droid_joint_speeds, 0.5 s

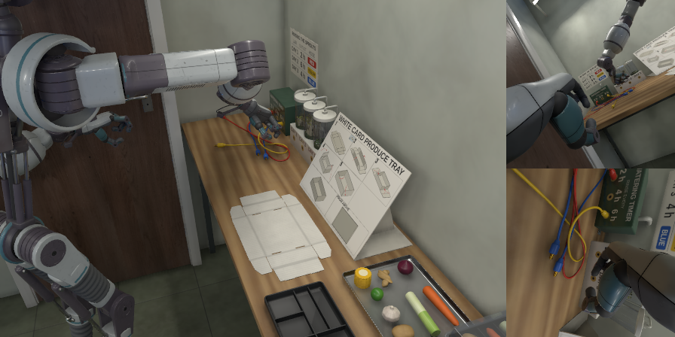R joints 100 42 -118 88 44 -80 45, 734 -414 897, -27 -72 -64, 95 -8 -31, 16, tips 24 33 133, 25 84 135, 9 54 93. L joints -10 24 -3 130 69 -31 -47, 476 110 927, 54 -46 -71, -54 46 -71, 16, tips 24 -32 133, 26 -84 135, 8 -54 93. Torso joints 539. Base. Camera -654 -1138 1730, 73 44 -53, 48 -87 -6

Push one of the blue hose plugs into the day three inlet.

[-0.21, -0.20, 0.15, -0.31, 0.14, -0.52, 0.83, 0.87, 0.000, 0.000, 0.000, 0.000, 0.000, 0.000, 0.000, 0.000, 0.000, 0.00, 0.00, 0.00, 0.00, 0.00, 0.00, 0.00, 0.87, 0.000, 0.000, 0.000, 0.000, 0.000, 0.000, 0.000, 0.000, 0.000, 0.000, 0.000, 0.000, 0.000]
